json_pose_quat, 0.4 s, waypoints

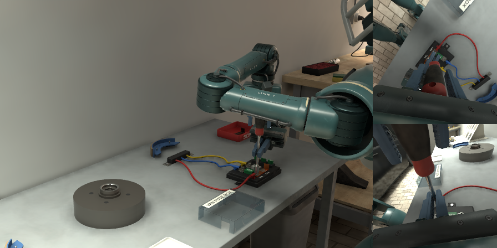R 375 46 101, -18 94 -30, 98 19 0, 7. L 378 42 198, 0 0 -100, 90 44 0, 46. Base. Camera -339 1278 652, 60 -74 -31, -77 -64 2
{"right": {"position": [0.375, 0.046, 0.101], "rotation": [0.457, -0.514, -0.620, -0.378], "gripper": 0.007}, "left": {"position": [0.378, 0.042, 0.198], "rotation": [0.001, -0.528, -0.849, 0.000], "gripper": 0.046}, "base": [0.000, 0.000, 0.000]}

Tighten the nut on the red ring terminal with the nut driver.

{"right": {"position": [0.375, 0.046, 0.102], "rotation": [0.455, -0.514, -0.617, -0.384], "gripper": 0.008}, "left": {"position": [0.377, 0.043, 0.198], "rotation": [0.001, -0.282, -0.959, 0.000]}}
